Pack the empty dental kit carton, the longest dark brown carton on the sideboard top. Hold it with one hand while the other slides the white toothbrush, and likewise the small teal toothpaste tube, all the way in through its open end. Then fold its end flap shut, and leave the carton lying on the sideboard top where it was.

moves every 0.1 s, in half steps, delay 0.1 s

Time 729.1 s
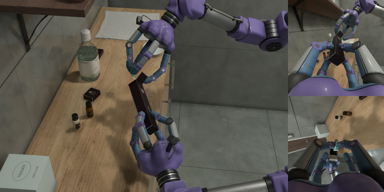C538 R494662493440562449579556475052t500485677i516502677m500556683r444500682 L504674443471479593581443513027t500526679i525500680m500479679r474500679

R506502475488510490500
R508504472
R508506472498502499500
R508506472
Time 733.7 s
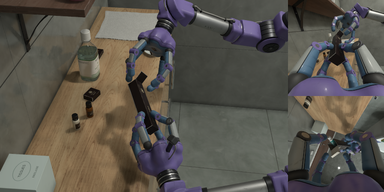C538 R501665480462555425575470441086t500447679i553500679m500553679r447500679 L504674443471479593581443513028t500526679i525500680m500479679r474500680

R512498477
R514494478
R514494478
R514494478t500503500
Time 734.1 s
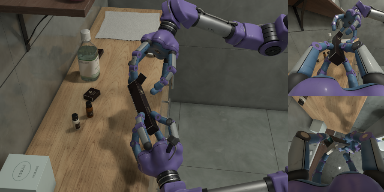C538 R503664476462555426574471440090t500443679i553500679m500553679r447500679 L504674442471480593581443513027t500526679i525500680m500479679r474500679

R514494478498498499500t500506499
R510496476t500508499
R507500478
R506502480
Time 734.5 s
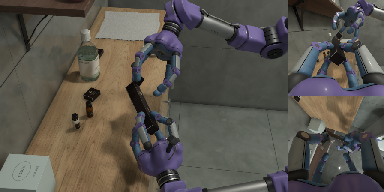C538 R505663472462555426574471440088t500445679i553500679m500553679r447500679 L504674442470480593581443513027t500526679i525501680m500480678r474500679

R504502482t500505499
Rt500507499
Rt500509499
R501502491t500510499
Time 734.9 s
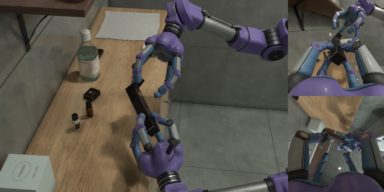C538 R506663471461556427574471439090t500444680i553500679m500553679r447500679 L504674441470480593581443513027t500526679i525501680m500479679r474500679

Rt500511499
Rt500511498
R501500494t500512498
R500500500
R497498508t500511498
R493498515t500510498
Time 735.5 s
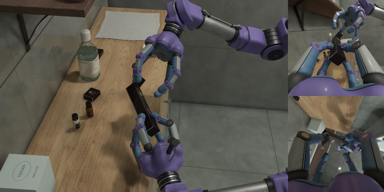C538 R505663472462556426574471439085t500449679i553500679m500553679r447500679 L504674442471480593581443513027t500526679i525501680m500479679r474500680

R490500520496494500500
R484504521493488500500
R483506520492486502500t500501500
R484506518492490502500t500498500
